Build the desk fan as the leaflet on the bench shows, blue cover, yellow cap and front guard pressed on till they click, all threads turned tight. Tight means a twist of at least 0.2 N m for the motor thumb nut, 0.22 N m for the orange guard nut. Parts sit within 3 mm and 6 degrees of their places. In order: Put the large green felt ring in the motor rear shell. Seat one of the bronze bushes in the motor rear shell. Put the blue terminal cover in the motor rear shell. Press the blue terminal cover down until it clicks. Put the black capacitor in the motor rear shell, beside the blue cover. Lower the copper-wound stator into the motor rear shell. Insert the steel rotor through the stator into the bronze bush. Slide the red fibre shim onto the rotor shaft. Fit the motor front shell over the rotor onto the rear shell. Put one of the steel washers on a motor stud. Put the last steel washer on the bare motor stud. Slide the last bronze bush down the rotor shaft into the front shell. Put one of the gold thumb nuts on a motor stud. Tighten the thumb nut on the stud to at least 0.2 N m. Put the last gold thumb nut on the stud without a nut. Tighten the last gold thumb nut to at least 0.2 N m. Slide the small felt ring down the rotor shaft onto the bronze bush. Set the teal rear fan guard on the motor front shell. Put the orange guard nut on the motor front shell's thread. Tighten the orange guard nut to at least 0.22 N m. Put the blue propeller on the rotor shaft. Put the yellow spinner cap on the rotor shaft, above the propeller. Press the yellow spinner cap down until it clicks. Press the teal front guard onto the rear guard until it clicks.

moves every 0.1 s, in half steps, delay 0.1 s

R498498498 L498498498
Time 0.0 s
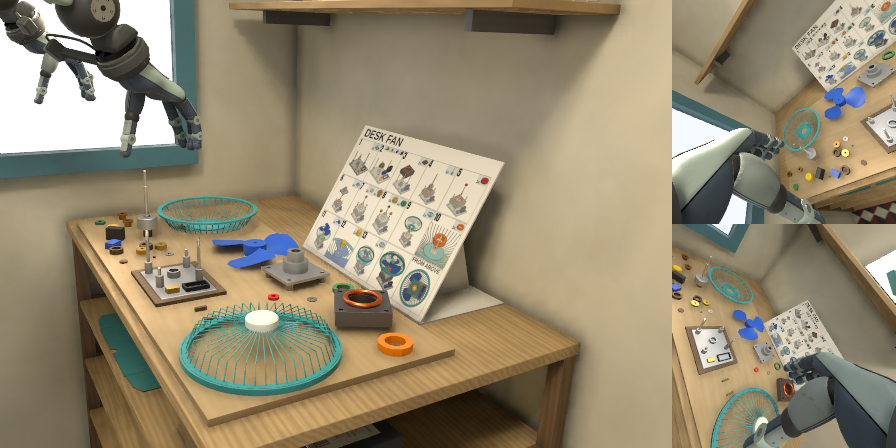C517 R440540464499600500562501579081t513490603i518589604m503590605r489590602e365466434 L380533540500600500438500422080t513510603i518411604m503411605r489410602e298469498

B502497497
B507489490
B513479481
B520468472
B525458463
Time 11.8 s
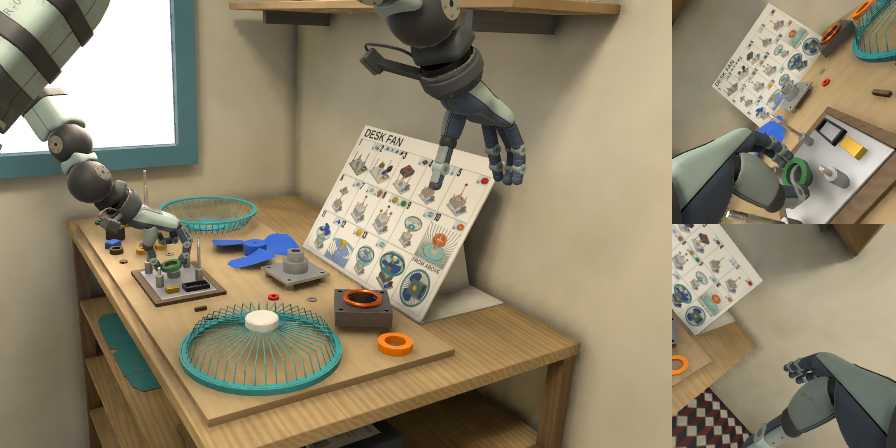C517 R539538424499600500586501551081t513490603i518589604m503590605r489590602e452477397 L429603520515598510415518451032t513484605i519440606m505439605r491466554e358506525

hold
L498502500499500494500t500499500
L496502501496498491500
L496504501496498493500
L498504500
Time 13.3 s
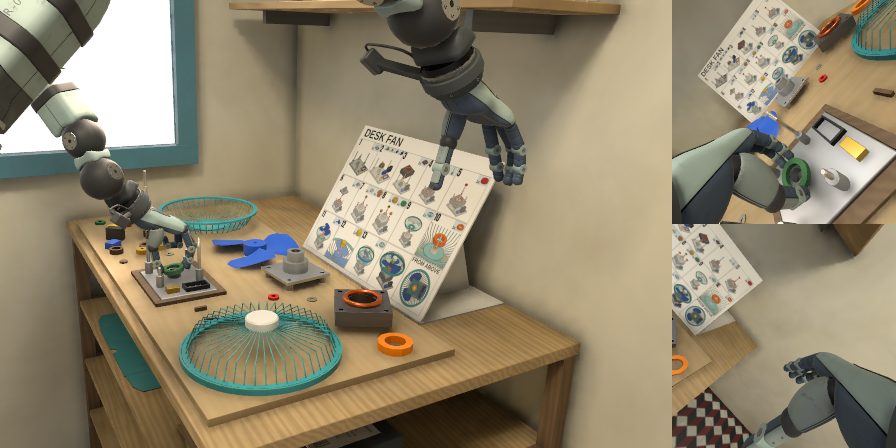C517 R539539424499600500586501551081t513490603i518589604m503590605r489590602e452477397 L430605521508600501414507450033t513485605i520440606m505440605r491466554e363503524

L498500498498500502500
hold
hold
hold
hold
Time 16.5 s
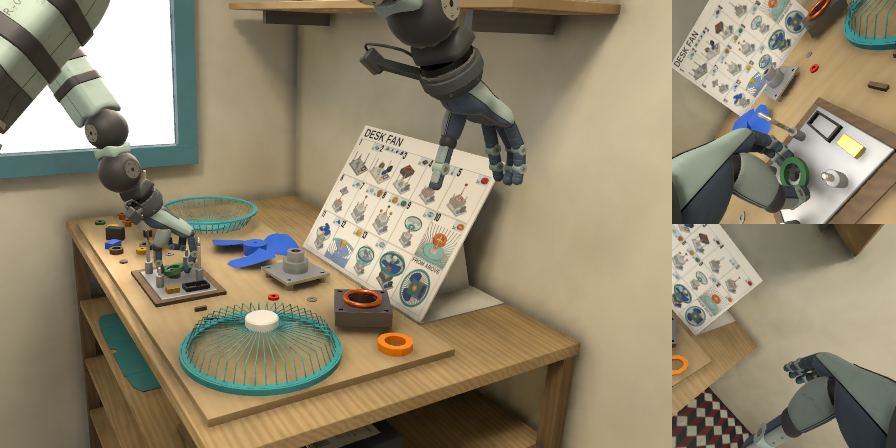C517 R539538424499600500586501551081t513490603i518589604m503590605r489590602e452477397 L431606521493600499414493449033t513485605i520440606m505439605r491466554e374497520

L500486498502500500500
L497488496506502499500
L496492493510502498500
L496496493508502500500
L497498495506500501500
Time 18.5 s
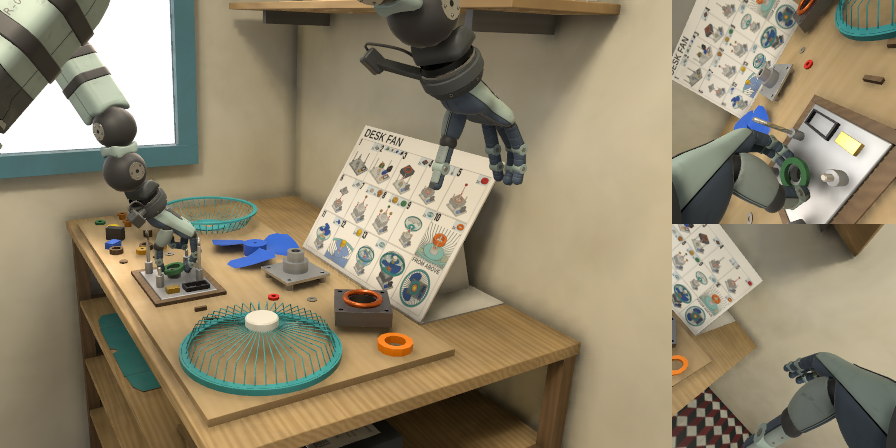C517 R539538424499600500586501551081t513490603i518589604m503590605r489590602e452477397 L431605521486599505413490451033t513485605i520440606m505439605r491466554e380495517

L502502500491498516500
L500502500
L500502498497500505500
L498500498498500502500
hold
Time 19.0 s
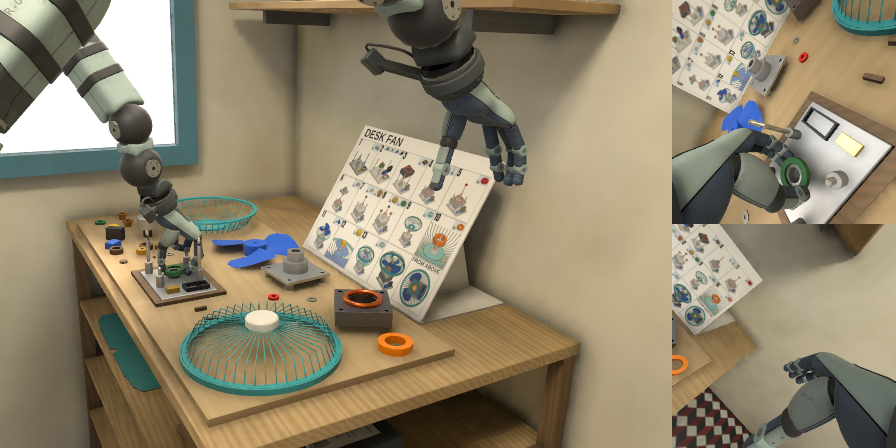C517 R539539424499600500586501551081t513490603i518589604m503590605r489590602e452477397 L431606521475597499416478451033t513485605i520440606m505439605r491466554e384495515

hold
L498506498498500500500
L498510498496500499500
L496510499t500499500m500500499
Lt500499500m500499500
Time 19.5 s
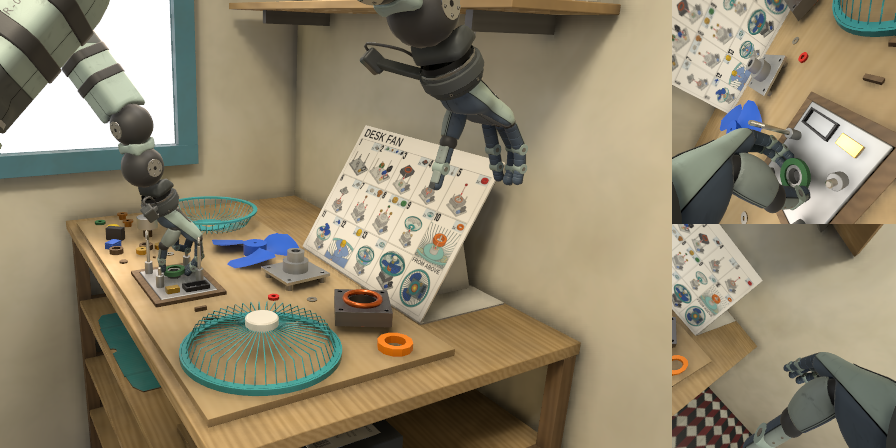C517 R539538424499600500586501551081t513490603i518589604m503590605r489590602e452477397 L432606521475597497416477451032t512486605i520441605m505440605r491466554e384495516

Lt500501500i500497501
Lm500498501
Lt500501500i501495501
Lt500502500i501492501m500496500
Lt500505500i501487501m500493500
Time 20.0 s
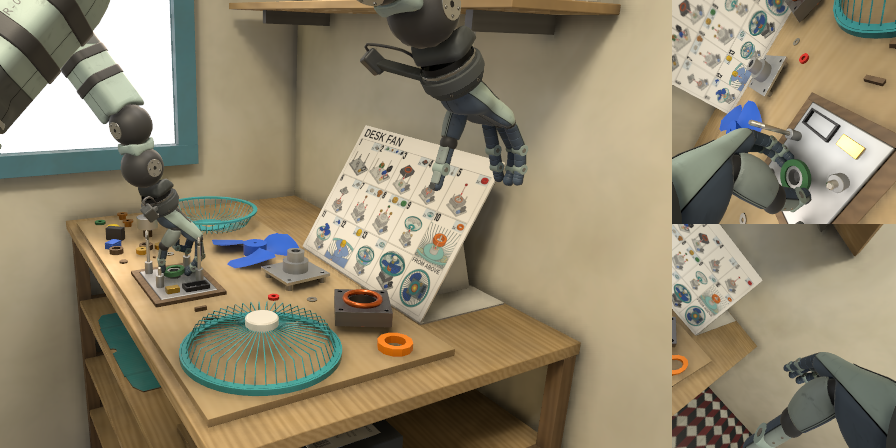C517 R539539424499600500586501551081t513490603i518589604m503590605r489590602e452477397 L432606521476597497415478452034t512487605i520442605m505438606r491466554e383495516

Lt500503499i501485500m500492499r500500501
Lt500501500i501484500m500493500
Li501484500m500494500r500500501
Li500483500
Lt500499500i500483501
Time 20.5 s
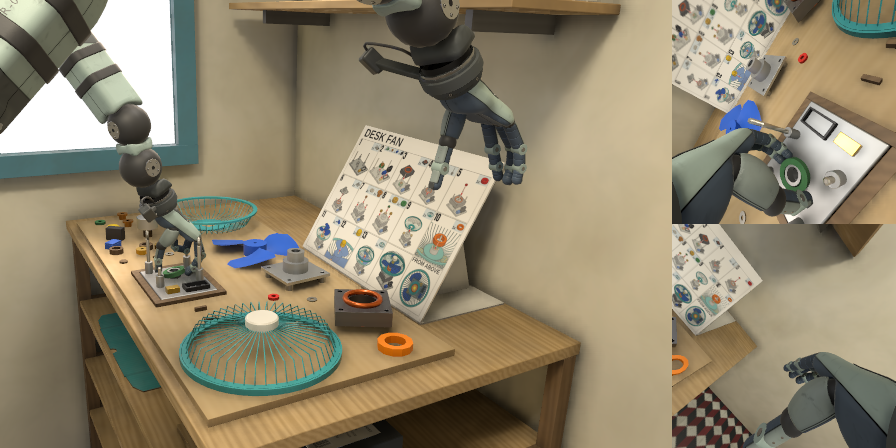C517 R539538424499600500586501551081t513490603i518589604m503590605r489590602e452477397 L431606521476597497415477452043t512490605i520438604m505432604r491466555e383495516

Li501483500m500497501
Li501483500
Li502483500
Li502483500m500499501
Li502483500
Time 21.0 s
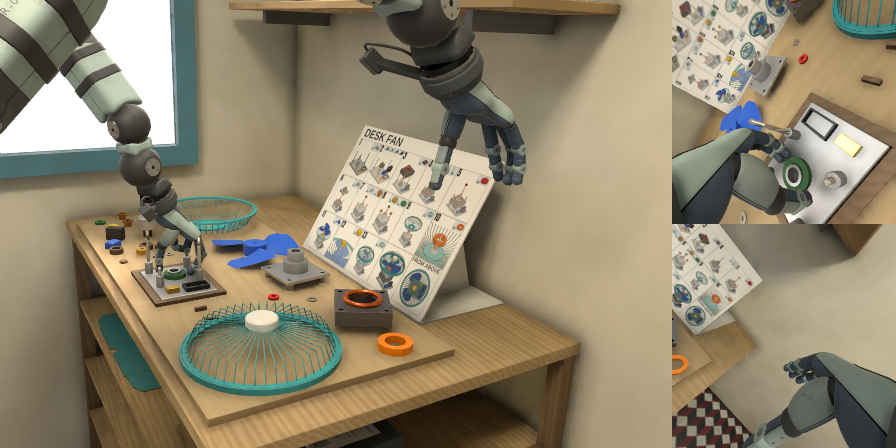C517 R539538424499600500586501551081t513490603i518589604m503590605r489590602e452477397 L431606521476597497415478452045t512490605i519434604m505430605r491466555e383495516

Lm500500501
hold
L496498501499498504500m500501500
L496478501499496504500i502487500
L497448507500490500500t500497499i500504500m500505499
L495418513504484497500t500496499i499512500m500506499
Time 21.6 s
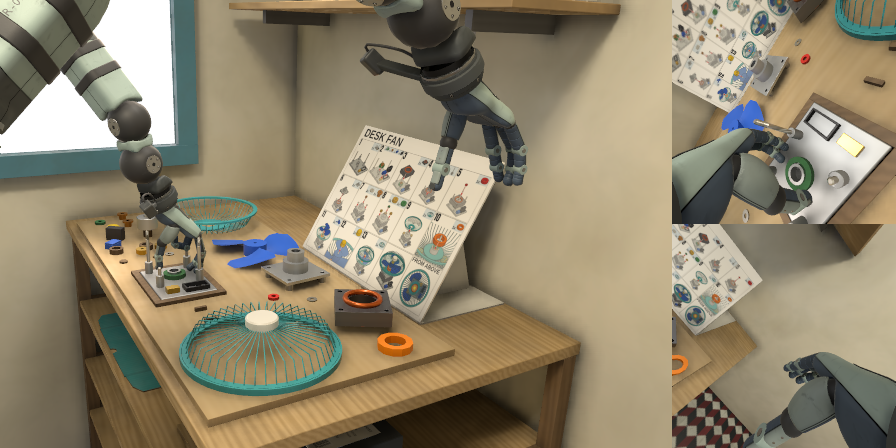C517 R539539424499600500586501551081t513490603i518589604m503590605r489590602e452477397 L431604521475597496416477451052t512490605i521419605m505430606r491466555e382494515

L490412533505478495500t500496500i499512500m500505500
L486422562505476495500t500497500i500509500m500503500
L485442589503474495500i500505500m500502500
L482462604503474495500t500501500i500501500m500501500
L481474610505476495500t500497500i500501500m500503500r500500499e479516516
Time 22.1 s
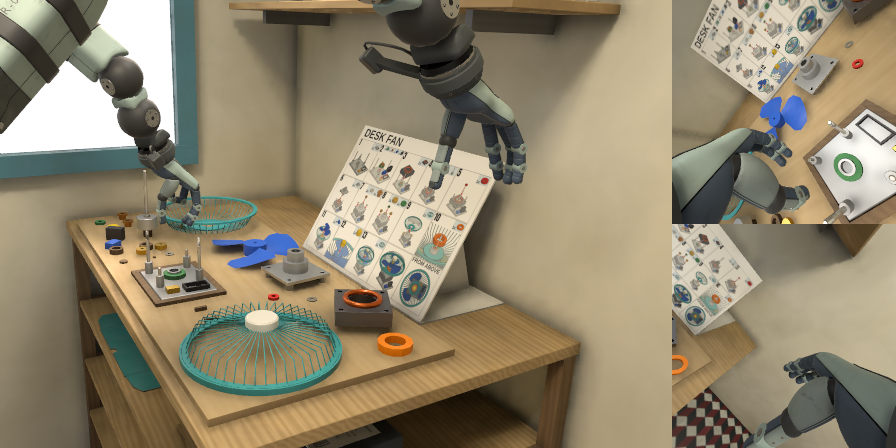C517 R539538424499600500586501551081t513490603i518589604m503590605r489590602e452477397 L429585534480598495427482435036t512485604i520435605m505437605r491466555e371484511

L481478608505476495500t500499500i500502500m500501500r500500501e487518517
L474476603505476495500t500497500m500502500r500501500e491518516
L465474601505474495500t500501500m500499500r500500501e491518514
L454474595507474495500t500501500e486516513
L440476589505474495500e478514513
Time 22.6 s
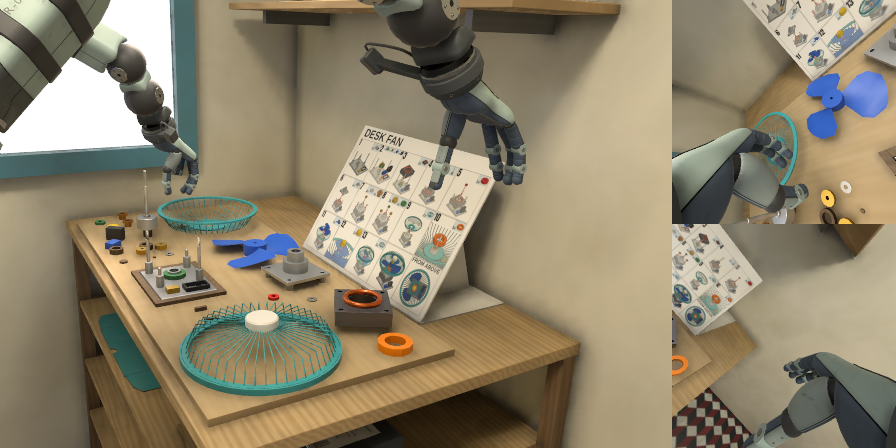C517 R539538424499600500586501551081t513490603i518589604m503590605r489590602e452477397 L423578563486599495443488419032t512483604i520437605m505439605r491466555e365488515

L428474580505476495500e469512510
L418474571505476495500e463512507
L413476566505476495500e462512506
L413476566505474495500e467512507
L415490564505474497500e474520511
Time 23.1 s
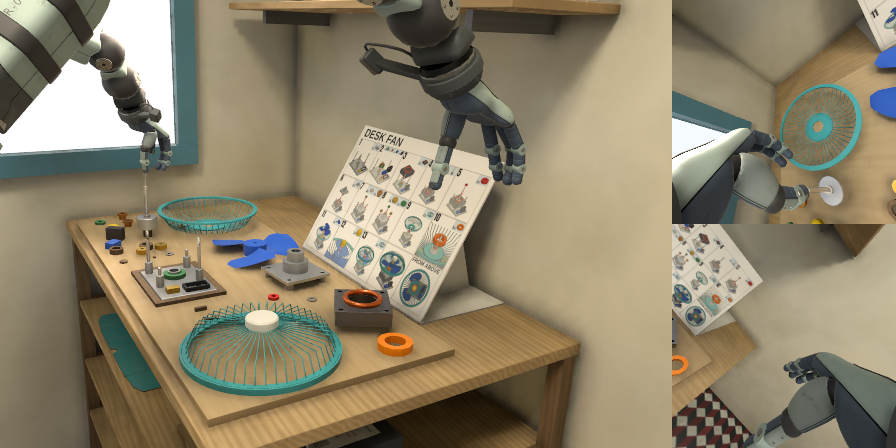C517 R539538424499600500586501551081t513490603i518589604m503590605r489590602e452477397 L404572585492600496463493408034t512484604i520437605m505438605r491466556e355491517

L418510561505474497500
L434546548505474495500
L460580526507476495500
L482600510505476497500
L494604499505476497500
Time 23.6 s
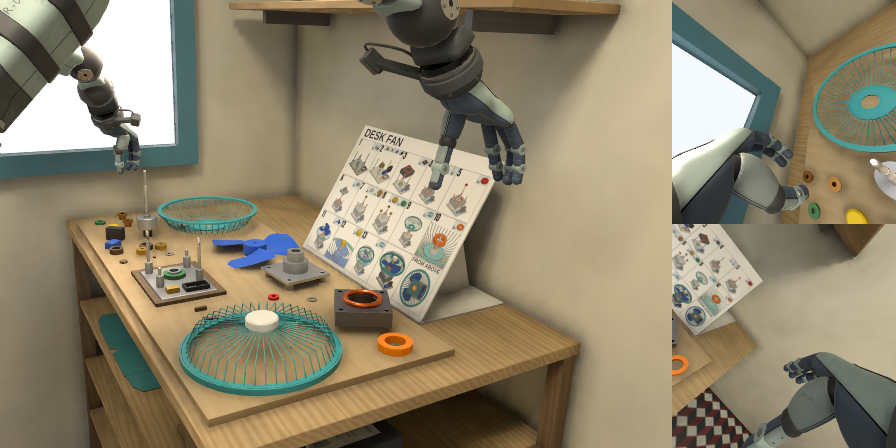C517 R539538424499600500586501551081t513490603i518589604m503590605r489590602e452477397 L386580599497600499485499401034t512484604i520437605m505438605r491466556e350499522

L499590496505480495500
L499570496503486495500
L497540496
L497516496502498500500
L499500496
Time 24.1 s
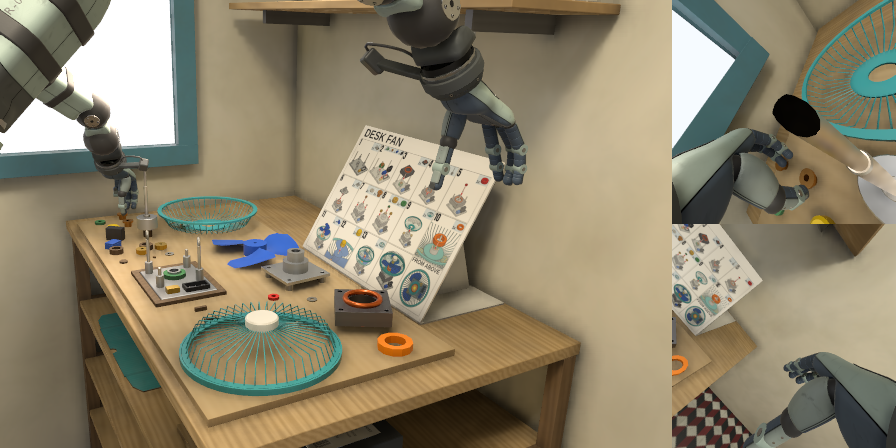C517 R539538424499600500586501551081t513490603i518589604m503590605r489590602e452477397 L385602600500600501500501400034t512484604i520437605m505438605r491466556e354511527

hold
hold
hold
hold
L502496498
hold
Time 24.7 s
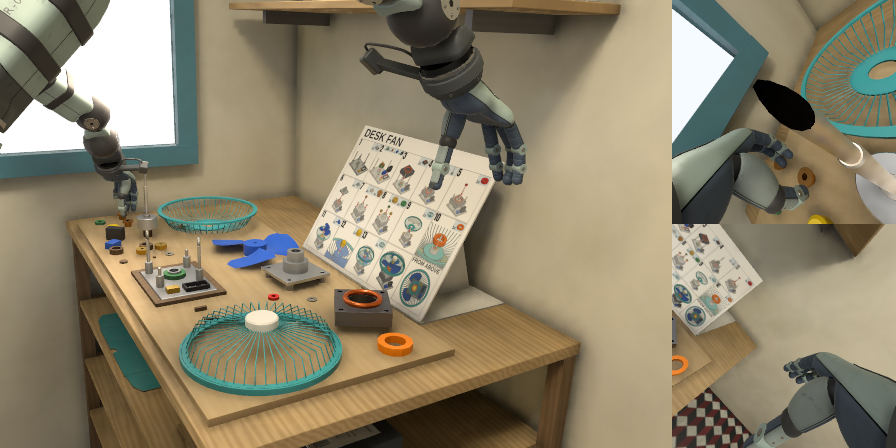C517 R539538424499600500586501551081t513490603i518589604m503590605r489590602e452477397 L385602600500600502500502400034t512484604i520437605m505438605r491466556e355511527

hold
L497498496
L497506496
L497516495502500500500
L499520494
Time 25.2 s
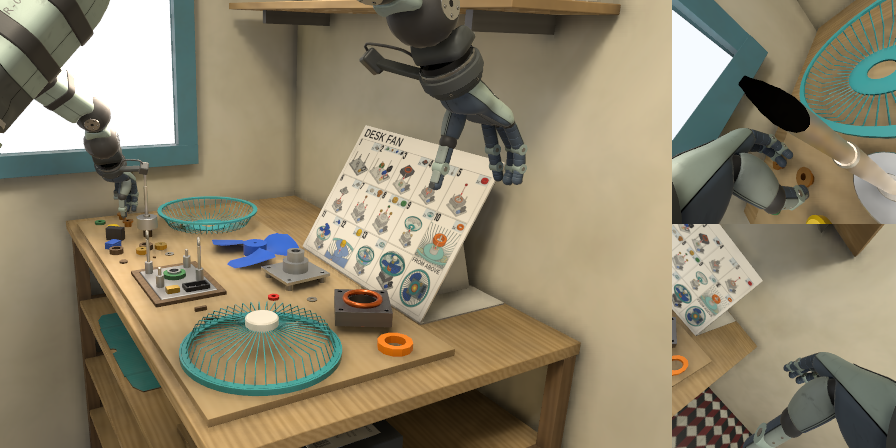C517 R539538424499600500586501551081t513490603i518589604m503590605r489590602e452477397 L385603600500600502500502400034t512484604i520437605m505438605r491466556e355511527

L499520496502500500500
L500514498
L497510496
hold
hold
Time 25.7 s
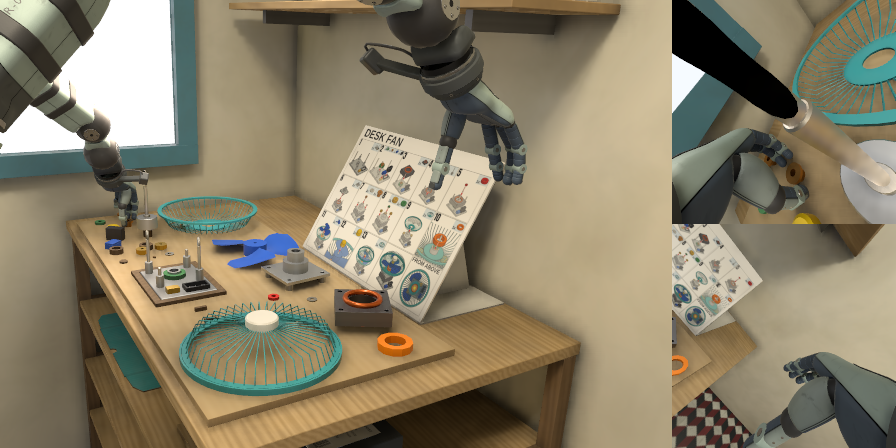C517 R539538424499600500586501551081t513490603i518589604m503590605r489590602e452477397 L385608599500600503500503400034t512484604i520437605m505438605r491466556e356514528

Lt500498500i500502500m500502500
Lt500495500i500505500m500505500
Li500505500m500505500
Lt500496500i500505500m500505500
Lt500496500i500505500m500505500
Lt500496500i500505500m500505500
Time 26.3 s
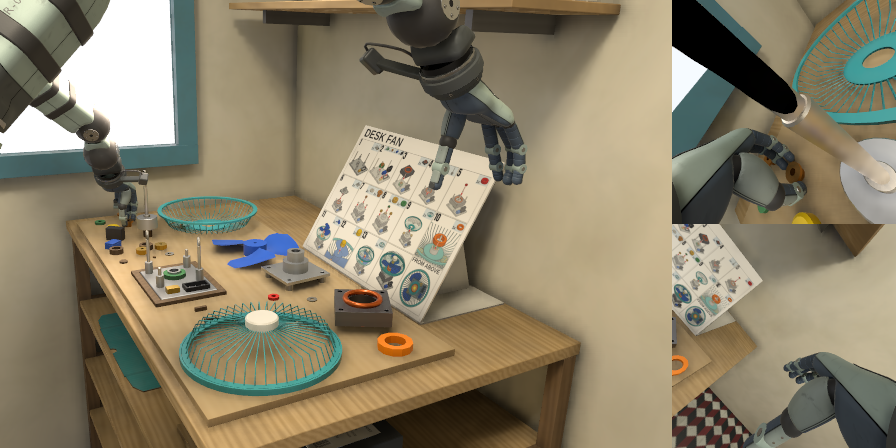C517 R539538424499600500586501551081t513490603i518589604m503590605r489590602e452477397 L385608599500600503500503400024t512480604i520443605m505443605r491466556e356514528

Lt500496500i500505500m500505500
Lt500501500i500501500m500505500
Lt501496499i499502499m500502499
Lt501491497i499504498m500502498r500500498
L500496498t501491498i499503499m500500499
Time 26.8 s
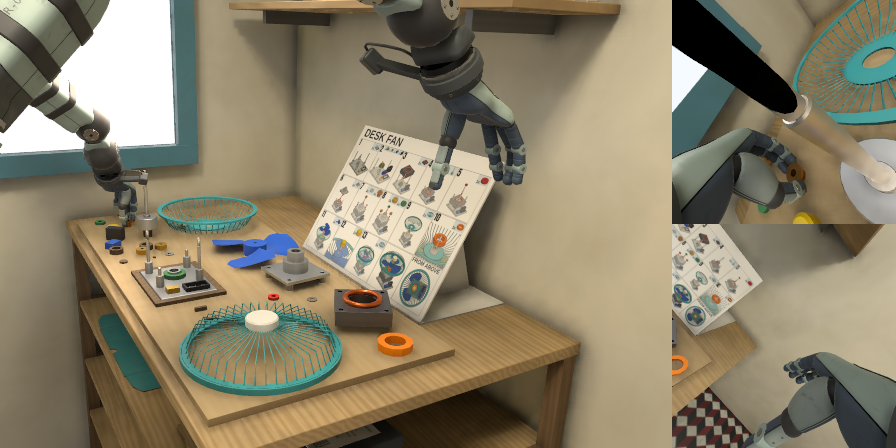C517 R539538424499600500586501551081t513490603i518589604m503590605r489590602e452477397 L385608599500600503500503400019t512479605i520446606m505448606r491466556e356514528

L500486498i499504499m500502499r500500497
L499476496t500494499m500503499
L499464496t500494499r500500498
L499458496r500500498
L499470496
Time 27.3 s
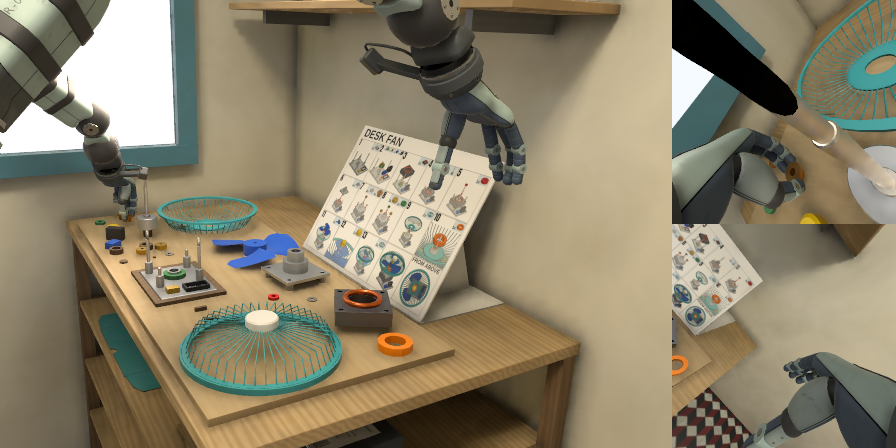C517 R539538424499600500586501551081t513490603i518589604m503590605r489590602e452477397 L385604599500600503500503400017t512477604i520446605m505448605r491466552e355512527

Lt501493498r500500498
hold
hold
L499496474502500500500r500499499
L502492447504500499500e470486492
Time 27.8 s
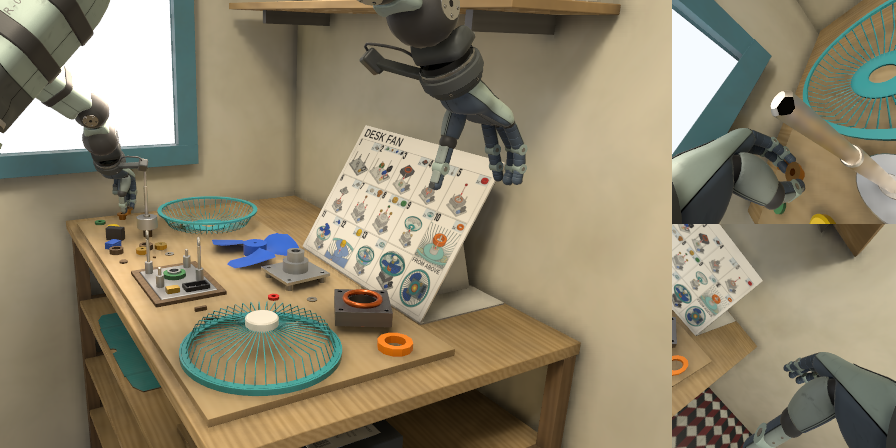C517 R539538424499600500586501551081t513490603i518589604m503590605r489590602e452477397 L385601599500600503500503400017t512477604i520446605m505448605r491466550e354510526

L506486419506500499500e467476486
L511482404506500499500e478468484
L524478397506500501500e497464484
L537474399506500501500t501492499i500505499m500503499r500499499e518466488
L548472405506500501500t501491498m500504499e541470492
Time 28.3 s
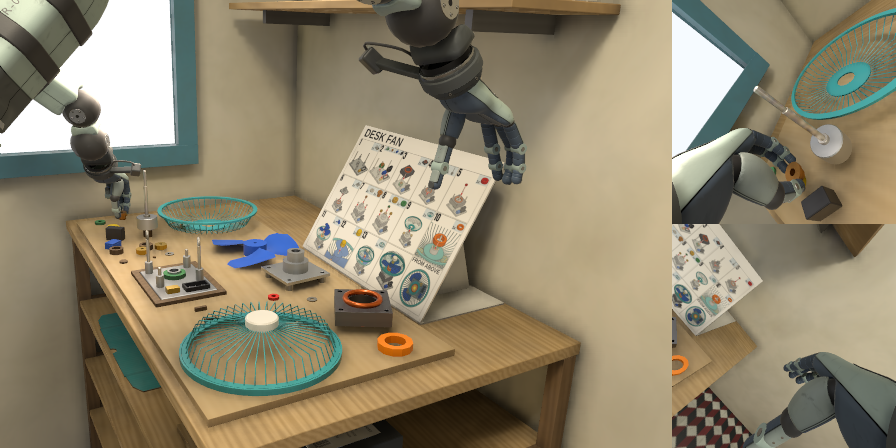C517 R539538424499600500586501551081t513490603i518589604m503590605r489590602e452477397 L388597579501600508501508400017t512477604i520446605m505448605r491465549e347502523

L556468411506500501500i499506499r500499498
L558468415506500501500t501491498
L560466414506500501500m500504498
L562466412506500499500
L562466414506498499500
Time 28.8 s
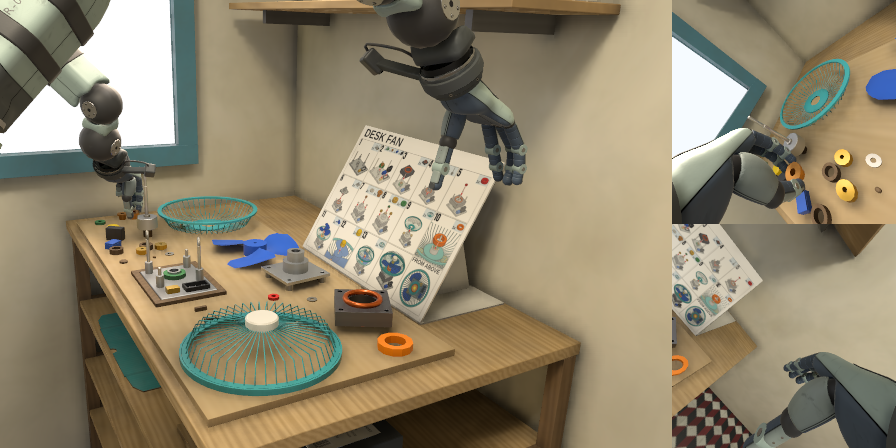C517 R539538424499600500586501551081t513490603i518589604m503590605r489590602e452477397 L403590556500599515500515401017t512477604i520447606m505448605r491464547e364493519

L560466414506498501500
L562466414506500501500e606468430
L562470414508500498500e601468414
L561478416508498498500e597474403
L554508424506498499500e600502407
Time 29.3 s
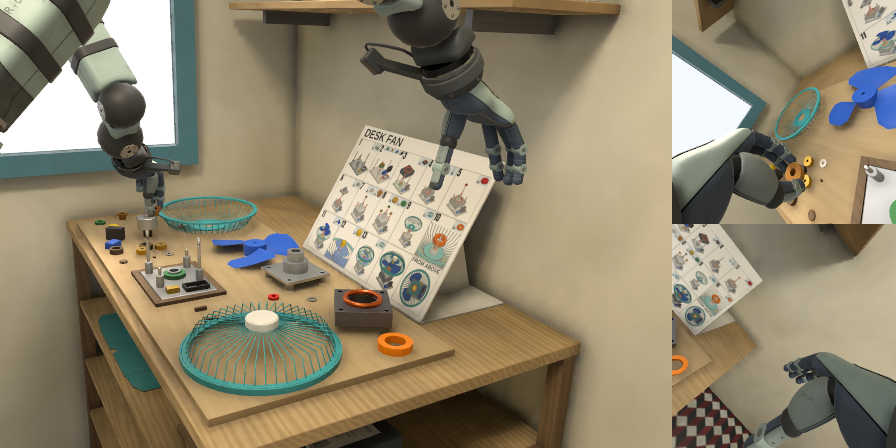C517 R539539424499600500586501551081t513490603i518589604m503590605r489590602e452477397 L420581534500598521500521402017t512477604i520447606m505448605r491464547e392483502

L546544436506500501500
L529574460506500501500
L511588484506500499500
L499578496
L496558499502502500500e538558488
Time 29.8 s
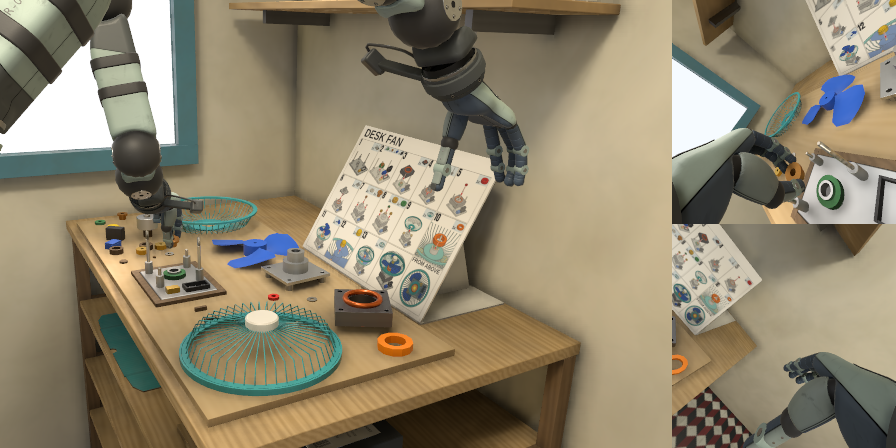C517 R539539424499600500586501551081t513490603i518589604m503590605r489590602e452477397 L430594520500596527501527404017t512477604i520447606m505448605r491464547e416494486

L496530499e520530490
hold
hold
hold
hold
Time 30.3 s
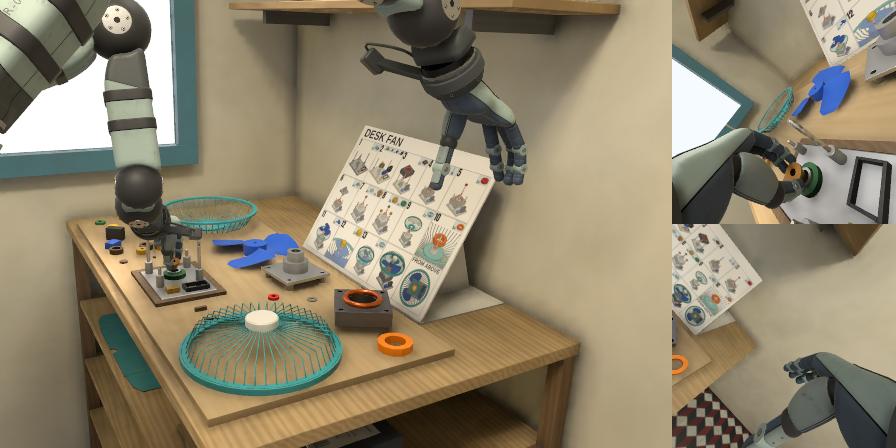C517 R539538424499600500586501551081t513490603i518589604m503590605r489590602e451477397 L430602520500596527500527404017t512477604i520447606m505448605r491464547e422502484

hold
L498500502
hold
hold
Lm500503499
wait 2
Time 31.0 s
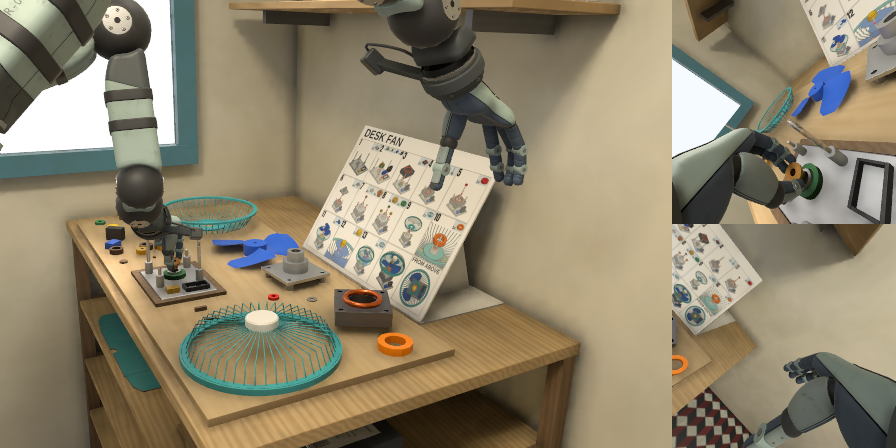C517 R539539424499600500586501551081t513490603i518589604m503590605r489590602e452477397 L430602521500596527500527404017t512477604i520447606m505448605r491464547e421502485

L496500501502498491500
L494502499503496483500
L496506499502498487500
L498506498
hold
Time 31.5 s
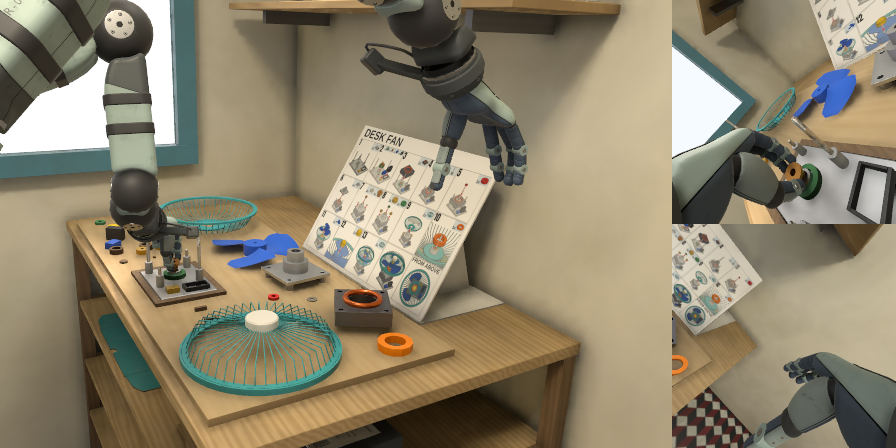C517 R539539424499600500586501551081t513490603i518589604m503590605r489590602e452477397 L430603521507596529504528404017t512477604i520447606m505448605r491464547e422503485

L497500496
L497500495498500498500
L497500496492500500500
L498500502482500500500
L497500507473502499500
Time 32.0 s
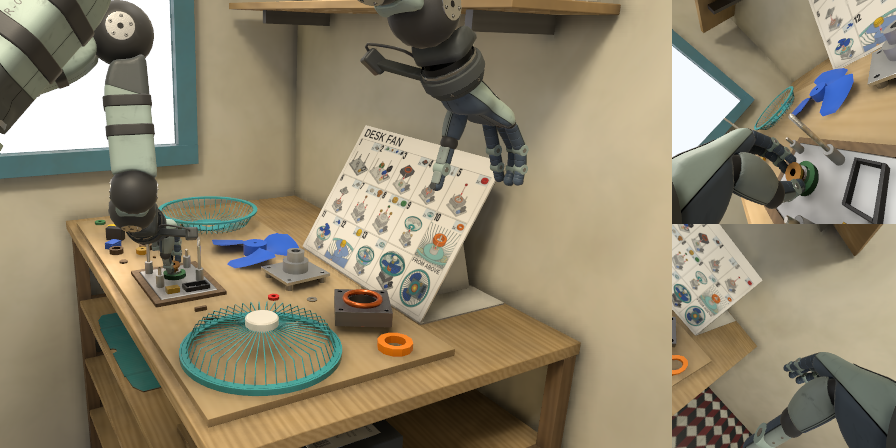C517 R539539424499600500586501551081t513490603i518589604m503590605r489590602e452477397 L430604520507596526504526404017t512477604i520447606m505448605r491464547e422503486

L497500507471502500500
L497500507475502499500
L499500504484502499500
L498500502492502500500
hold
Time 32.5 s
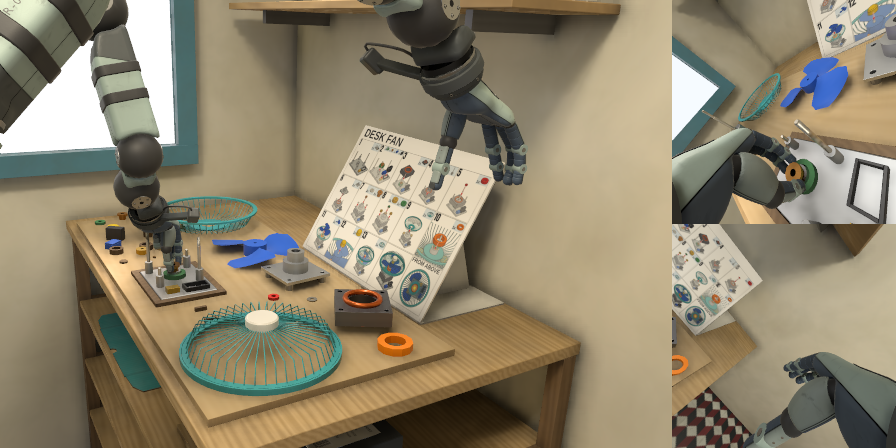C517 R539538424499600500586501551081t513490603i518589604m503590605r489590602e452477397 L430604521508600505502505400017t512477605i520447606m505448605r491464547e409495498

Lt502490497m500502499
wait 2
Lt501495499i500503499m500501500
Lt500500501i500501500m500500501
Lt500501500i500499500m500499500
hold
Lt500500499i500499500m500499500
Lt500501500i500498500m500498500
Lt500504500i500495500m500495500
Lt500504500
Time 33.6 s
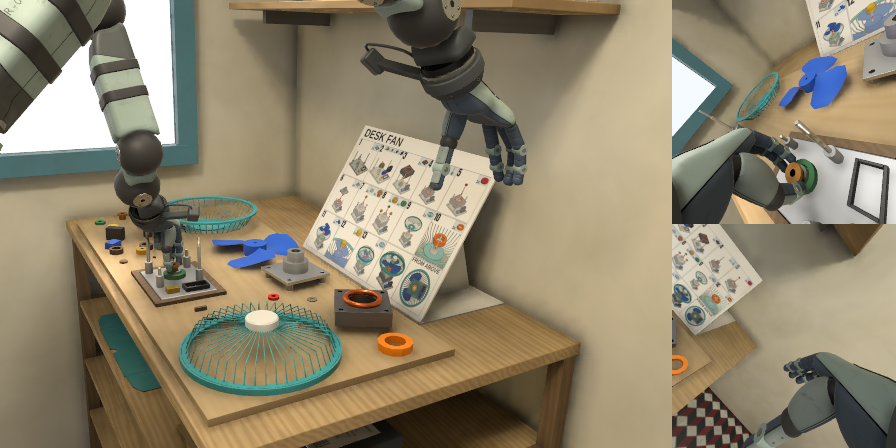C517 R539539424499600500586501551081t513490603i518589604m503590605r489590602e452477397 L430604521508600504502504400021t512480604i520445606m505446605r491464547e408495499

Lt500502500i500496500m500496500r500501502
Lt500499500r500502505
Lr500502505
Li500500499r500501505
Lt500499500r500501504
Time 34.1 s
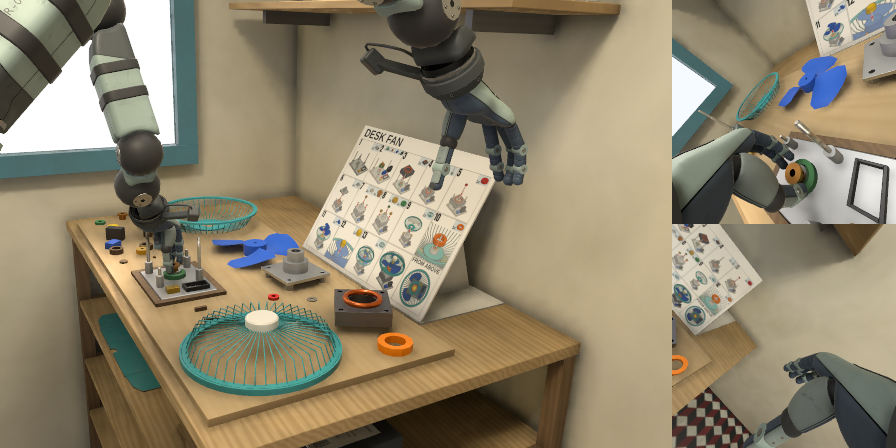C517 R539538424499600500586501551081t513490603i518589604m503590605r489590602e452477397 L430604521508600504502504400028t512482604i520440606m505441605r491466551e408495499

hold
hold
Lr500500501
hold
hold
L498500498
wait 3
L500490498
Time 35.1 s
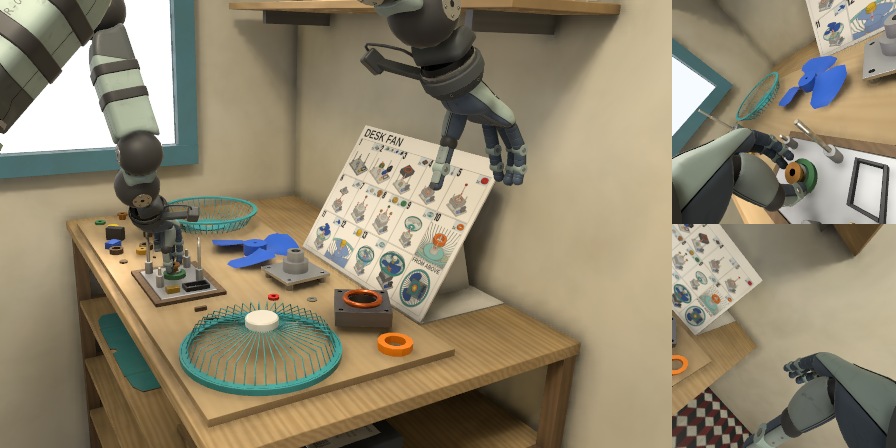C517 R539539424499600500586501551081t513490603i518589604m503590605r489590602e452477397 L430604521508600504502504400027t512481604i520440605m505441605r491466555e408495499

L500484498498500500500t500498500m500501500
L501482496496500509500t500495500i500504500m500505500
L503488495493500516500t500495500
L503492495494500511500t500495500m500505500
L500498498t500496500i500504500m500505500
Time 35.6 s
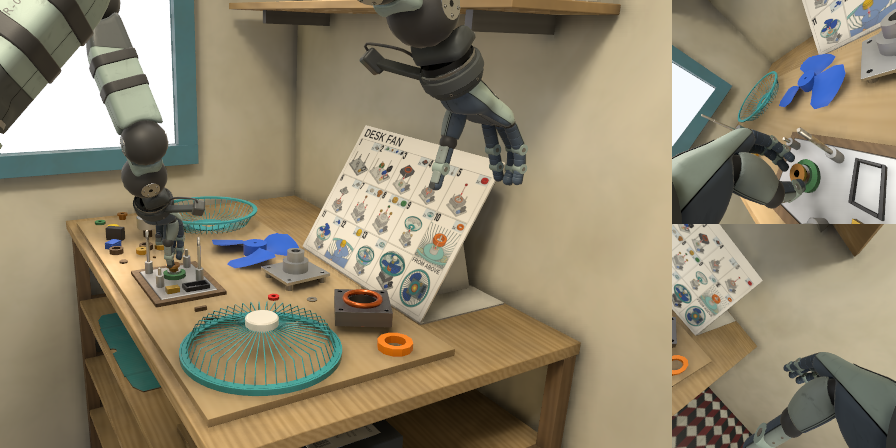C517 R539538424499600500586501551081t513490603i518589604m503590605r489590602e452477397 L430601520501600500502500400019t512476604i520444605m505445605r491466555e407492498

Lt500496500m500505500
Lt500496500i500504500m500505500
L498500498t500496500i500504500
L498502498t500496500i500504500
L498504498i500504500
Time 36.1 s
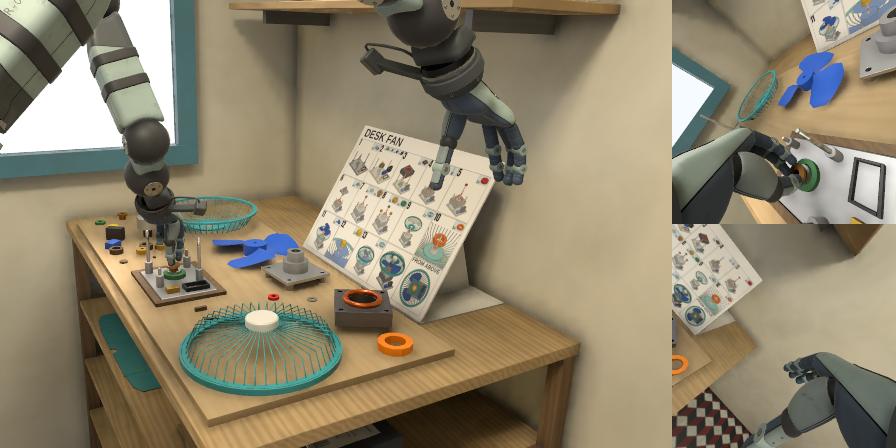C517 R539538424499600500586501551081t513490603i518589604m503590605r489590602e452477397 L430601520501600500502500400007t513471605i520449605m505452605r491466555e407492498

Lt500497499i499500500m500502499
Lt501493498i499502500m500504499r500500498
Lt501492497i499503499m500504498
L498502498r500500497
Lt499505502i501500501m500497501r500500501
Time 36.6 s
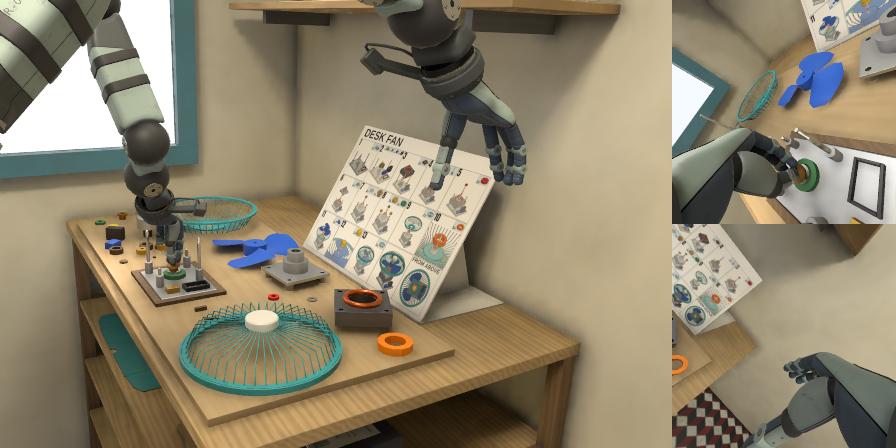C517 R539539424499600500586501551081t513490603i518589604m503590605r489590602e452477397 L430602520501600500502500400000t514463603i519453604m505456604r491466554e407493498

L498502498t499506502i501500501r500500502
L498508498
L500514498i501499501
L500518498
L500522498i500498501
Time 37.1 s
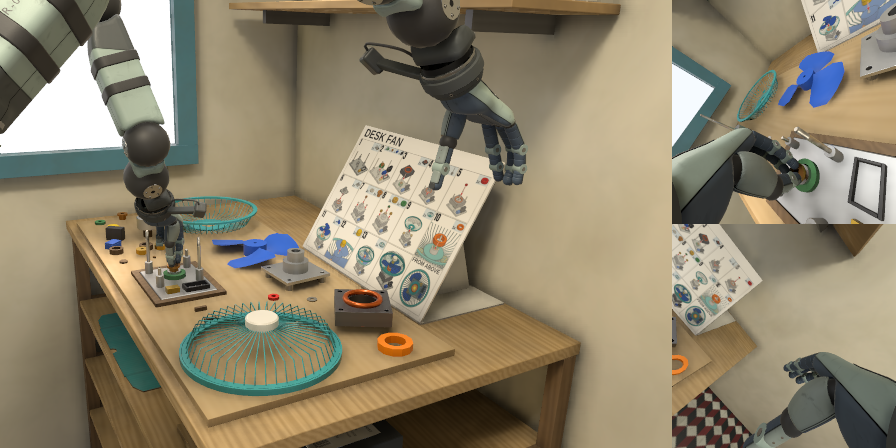C517 R539538424499600500586501551081t513490603i518589604m503590605r489590602e452477397 L430602520501600501502501400002t512468604i520454605m505453605r491466555e407493498

L498526498
L497528496m500499501
L497526496i501496501
L497528496
L497528496
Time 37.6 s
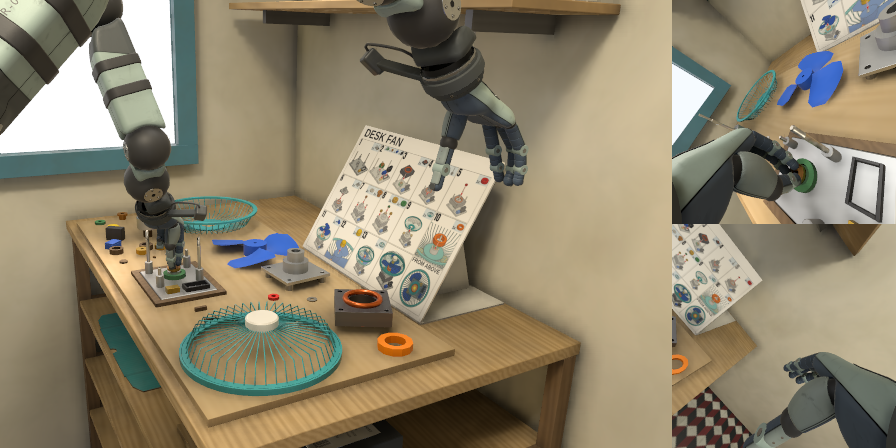C517 R539539424499600500586501551081t513490603i518589604m503590605r489590602e452477397 L430603520501600501502501400002t512469604i519455605m505454605r491466555e408494498

L495528497t502500500i501495501
L496528499
Lt502499501m500498502
L495528497t502498500m500497502
L495530497t501494498i500498500m500500501r500500499
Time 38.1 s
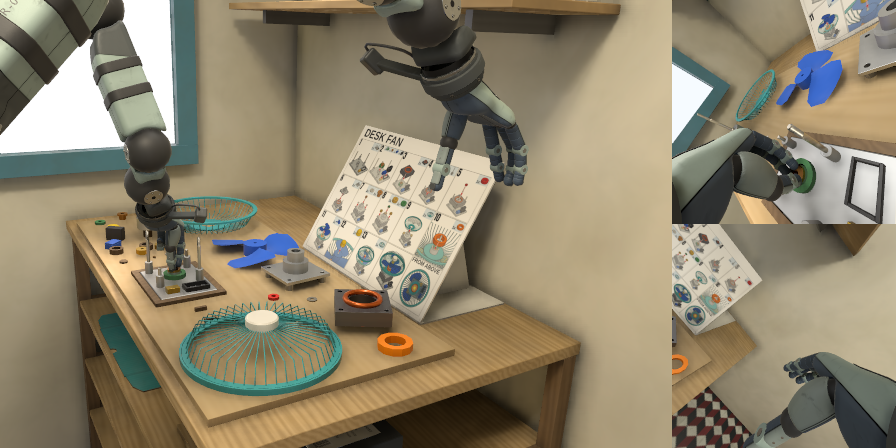C517 R539538423499600501586501551081t513490603i518589604m503590605r489590602e452477397 L430604521501600501502501400002t512470605i519455604m505454604r491466555e409495498

Lt502490497i500501500m500502500r500500497
L495530497
Lm500501500
Lr500500498
L499504504500500500500
L498510500498500500500
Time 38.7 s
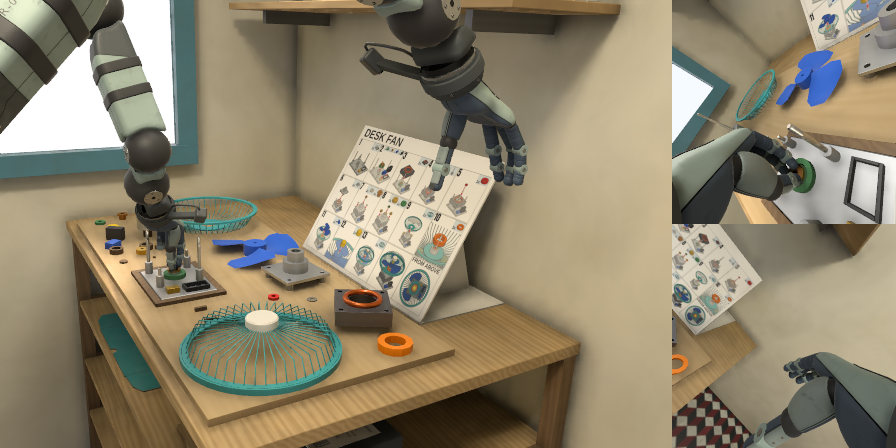C517 R539538423499600501586501551081t513490603i518589604m503590605r489590602e452477397 L430604521501600501502501400001t512469605i519455604m505456604r491466552e409495498

L496518499498500502500t501492497r500500498
L495516495496500503500t502495498i500497501m500497501r500500499
L495512497t502503499i501492501m500492501r500500503
L496506499t501508500i501490501m500489501r500500505
L494500499t501509501i501489502m500490502
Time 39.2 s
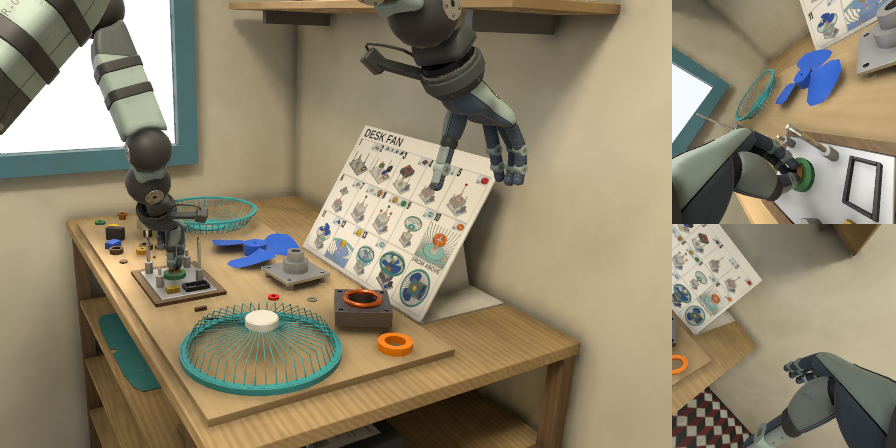C517 R539538424499600500586501551081t513490603i518589604m503590605r489590602e452477397 L430604520501600500502500400001t512468604i519455604m505454604r491466551e409495498

Lt500509501i500488502m501491502r500500503
Lt500503501i500490502m501493502
Lt500501500i500496501
Li500501500m500495502
L500500500i500503500m499500500
